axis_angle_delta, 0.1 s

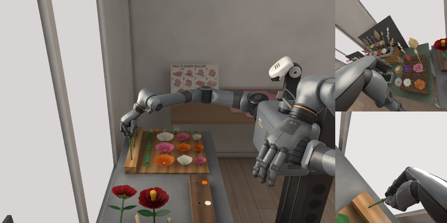R 749 -189 199, 0 0 -100, 98 22 0, 0, tips 17 37 124, 24 50 125, 6 52 124, -13 40 63. L 300 478 472, 0 0 -100, -82 -58 -1, 96, tips 17 13 122, 29 -106 123, 6 -107 125, -18 -107 121. Base. Camera 594 1067 910, -3 -91 -42, -100 4 -1

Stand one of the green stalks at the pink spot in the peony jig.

right position: 0.0 0.0 1.5; gripper: 0.1; thumb: 0.1 0.4 -0.1; index: 0.0 -0.3 -0.1; middle: 0.0 -0.1 0.0; ring: 0.0 0.1 -0.1
left position: 0.0 0.0 0.0
base: 0.0 0.0 0.0
